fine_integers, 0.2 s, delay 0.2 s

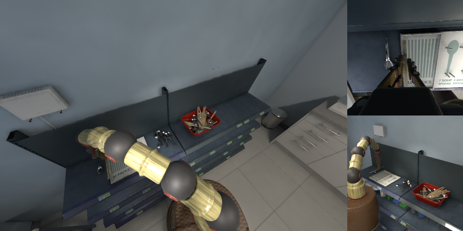R 501 619 93, 0 1 -100, 28 -96 -1, 12. Base. Camera 55 187 956, 65 -14 -75, -20 -98 1
50144,61881,9258,-30987,-4385,-4,1170,0,0,0

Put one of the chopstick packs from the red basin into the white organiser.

50207,62100,7651,-30931,-4376,-26,0,-2,-16,0
